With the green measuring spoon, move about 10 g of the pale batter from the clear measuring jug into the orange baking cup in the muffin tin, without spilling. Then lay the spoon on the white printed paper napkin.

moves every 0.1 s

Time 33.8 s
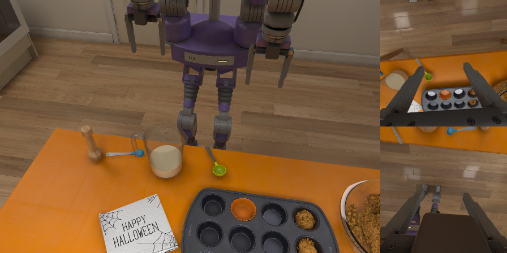C546 R465616444500600500401500516080e475545547 L549624415500600500599500484080e560550518

hold
R500496499 L500496499
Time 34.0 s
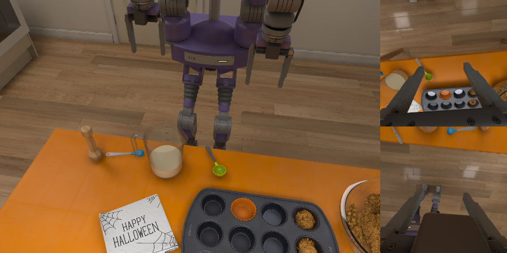C546 R465616444500600500401500516080e475545547 L549624415500600500599500484080e560550518

R500488498e500489500 L500488498e500489499
R500479498499500500500e500478499 L500479498499500500500e500477499
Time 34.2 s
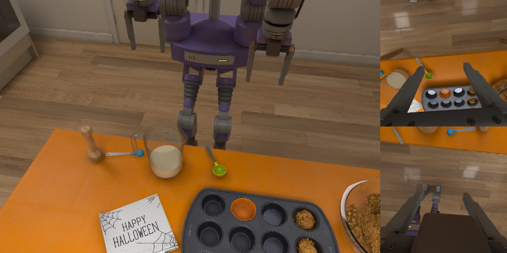C546 R465612444500600499401500516080e475544547 L549620415500600500599500484080e560549518

R499475497e500471500 L499474497e500469500
R499479498e500473499 L499479497e500471498
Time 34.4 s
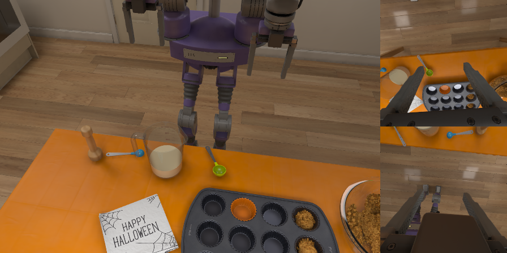C546 R464606443500600499401500516080e475537547 L549614414500600499599500484080e560542518

R500485501e500475499 L500485501e500472498
R501494504501500500500e500483500 L501495505501500500500e500481499
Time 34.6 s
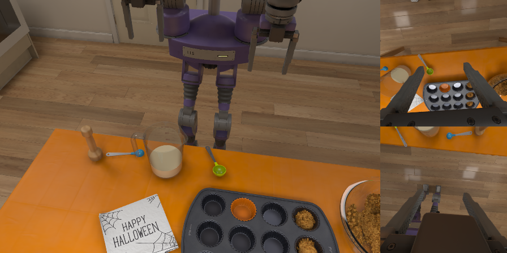C546 R464603443500600499401500516080e475532547 L549611414500600499599500484080e560536517

R501501504 L501502504
hold
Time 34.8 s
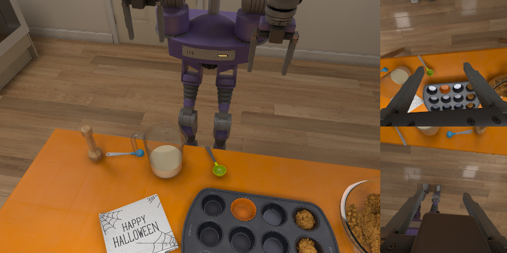C546 R465605443500600500401500516080e475530547 L549613415500600500599500484080e560533518

hold
hold
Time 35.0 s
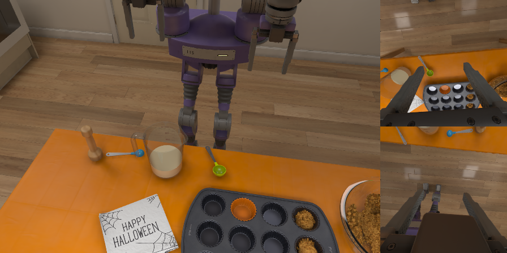C546 R465604445500600500401500516080e475530547 L549612416500600500599500484080e560534518

R498509489494500501460 L495504497502510498460
R495520479489500501460 L490510494503520497460
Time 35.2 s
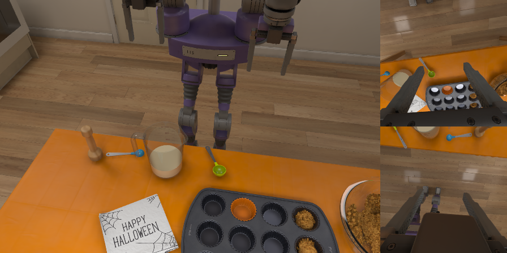C546 R464607441499600494401500516078e475530548 L548614415501600501597499474080e560534516

R494525475485500502460 L487514494504527496460
R494526473483500502462 L486515495504530495460
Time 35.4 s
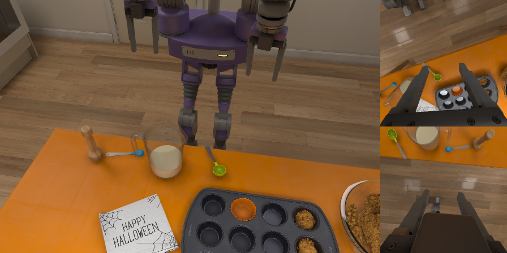C546 R463612436498599483401501516049e475530548 L545617414505600504589497455055e559536513

R494527472482500502500 L485516494505532494470
R493528471481500502500 L485517493505532494500
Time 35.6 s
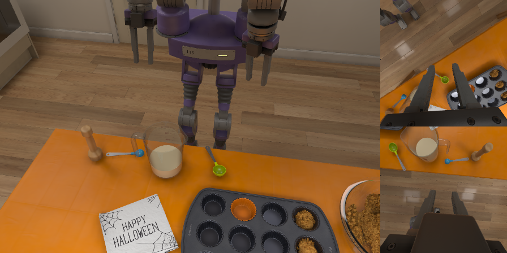C546 R462618430497595470401502516032e475530548 L542621412511599506576496435032e557537509

R493528471481500502500 L485517492504532495500
R494527472482500502500 L485517493504532494500
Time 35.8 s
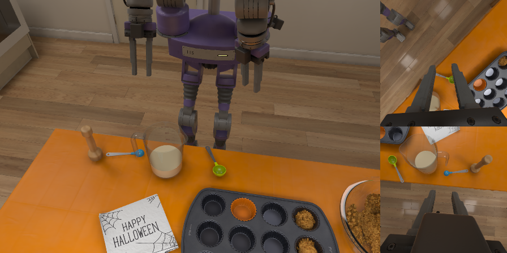C546 R460625424495590457401503516032e474530546 L539624411515599505558495419032e555539506

R494526473482501503500 L486519494503532493500
R493526473482501503500 L486521493502532493500
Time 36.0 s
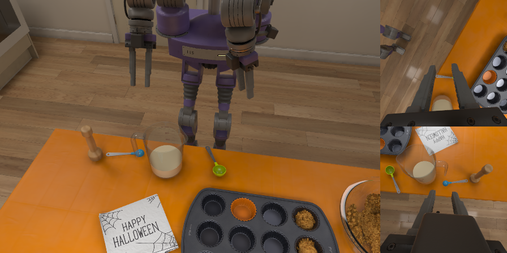C546 R459630418493584446401503516032e474531543 L536629409522598503537495407032e552541504

R494526473482500502500 L486522492501532492500
R494526473482500502500 L486523492500531491500
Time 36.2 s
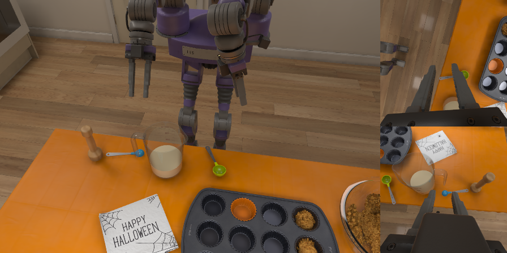C546 R458636412492576435401503516032e473532537 L533633408528596498514494401032e550542502

R494529473482500502500 L486525493499531491500
R494532474483500502500 L486526493498531490500
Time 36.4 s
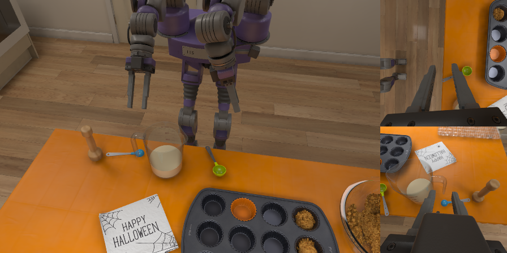C546 R456642406491566426401504515032e472535528 L530639406533594490491493401032e547543501

R495538477487500502500 L486528492496531490500
R496542482491500501500 L486529492495531490500
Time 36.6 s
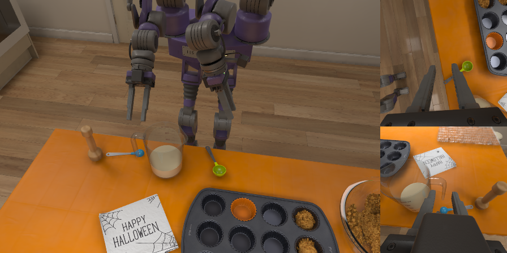C546 R455651402490559420401504515032e470541517 L527645404536591479468491406032e545544500

R497538488 L486530493494531489500
R499529494 L485530493493530489500
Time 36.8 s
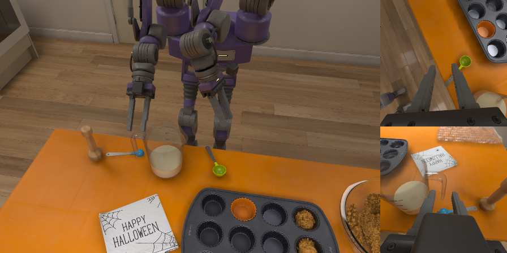C546 R455659399490557418401505515032e469547508 L524652403538586466446491416032e542545500

R500516498 L485530494493530490500
L485531494493530490500
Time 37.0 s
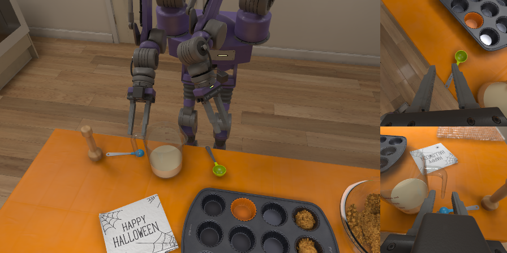C546 R455661399491557419401505515032e468550504 L521658401535581454428492431032e540547498

L484531494492530489500
L484531494492529489500
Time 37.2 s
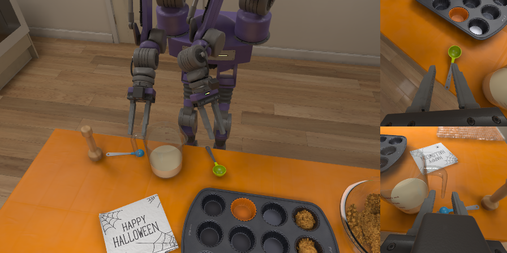C546 R455661399491557419401505515032e468550504 L517665400530575442414495449032e537550496

L486527495494526491500
L489521496495520493500
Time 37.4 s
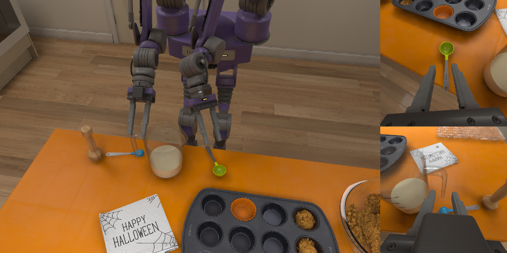C546 R455661399491558419401505515032e468550504 L515670399524571434406499465032e534554493

L494511498497511497500
hold
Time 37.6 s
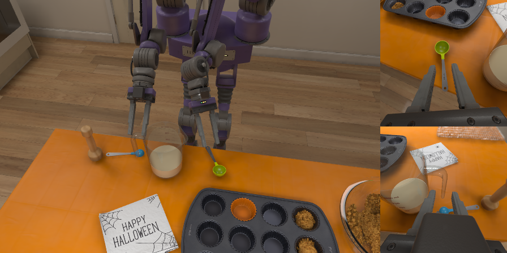C546 R455661399491558419401505515032e468550504 L513672399521569431404500471032e533556491

L500500500
L500500500501500500500
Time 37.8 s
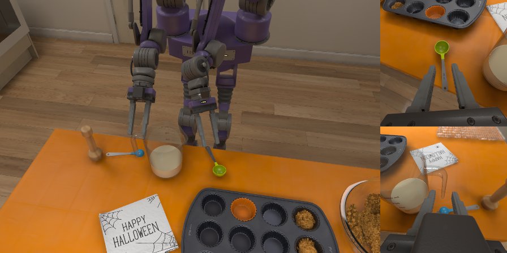C546 R455661399491558419401505515032e468550504 L513672399521569431404500471032e533556491

hold
hold
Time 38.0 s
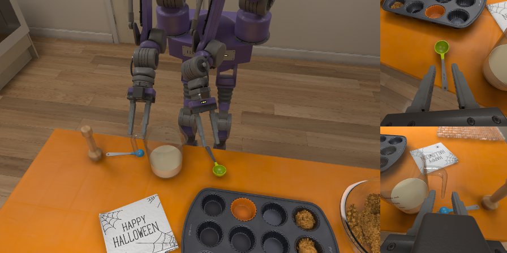C546 R455661399491558419401505515032e468550504 L513672399521570431404500471032e533556491

L500508500
L500515501
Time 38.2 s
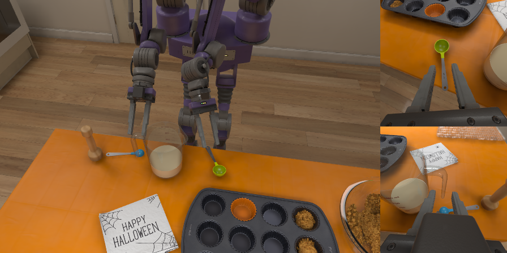C546 R455661399491558419401505515032e468550504 L513674399521570431404500471032e533556491

L501519500
L501519500
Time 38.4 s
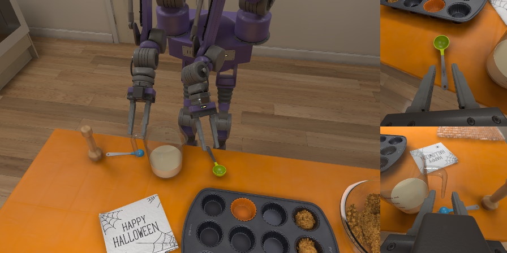C546 R455661399491558419401505515032e468550504 L514678399521570431404500471032e531559488

L500519500
L500517501
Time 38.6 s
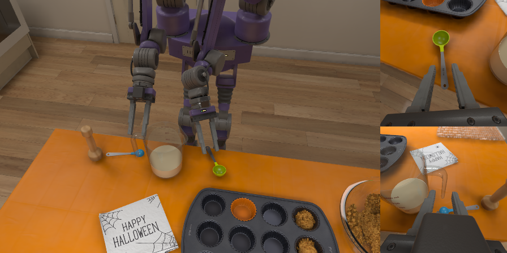C546 R455661399491558419401505515032e468550504 L514682399521570431404500471032e530562486

L500510500
hold
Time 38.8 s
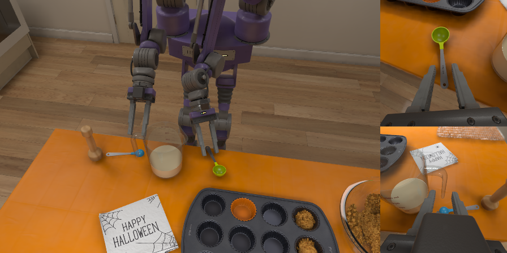C546 R455661399491558419401505515032e468550504 L514684399521570431404500471032e529564485

L500500500
L500500501499500500494
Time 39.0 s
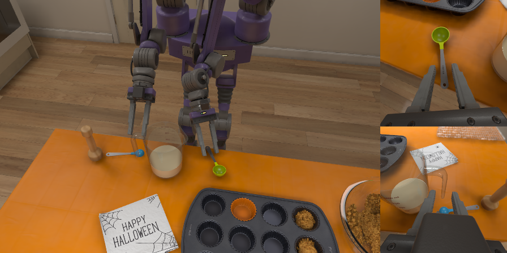C546 R455661399491558419401505515032e468550504 L514684399521570431404500471032e529564485

hold
hold
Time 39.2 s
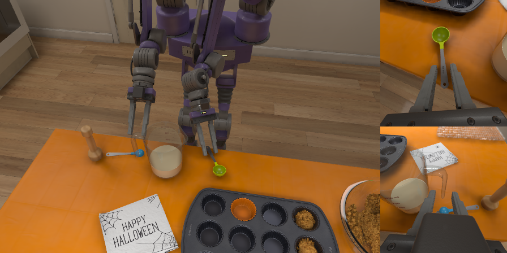C546 R455661399491558419401505515032e468550504 L514684399521569431404500471026e529564485

L500500499501500500494
hold
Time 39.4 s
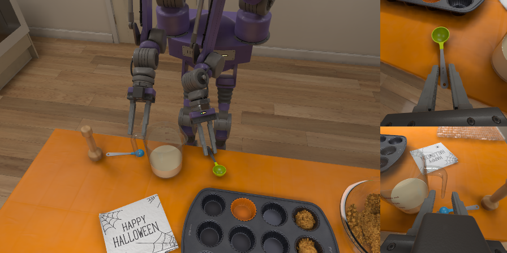C546 R455661399491558419401505515032e468550504 L514684399521570431404500471020e529564485

L500500500500500500494
hold
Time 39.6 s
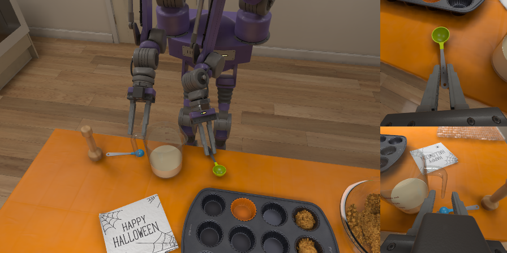C546 R455661399491558419401505515032e468550504 L514684399521569431404500471014e529564485

L500500500500500500496
hold
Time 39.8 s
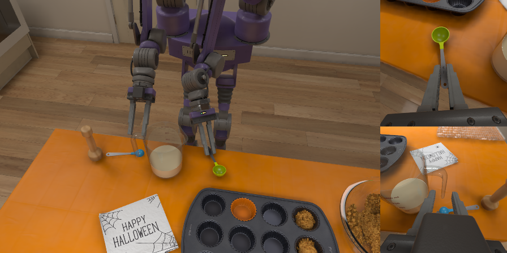C546 R455661399491558419401505515032e468550504 L514684399521570431404500471012e529564485

L500500500500500500496
hold
hold
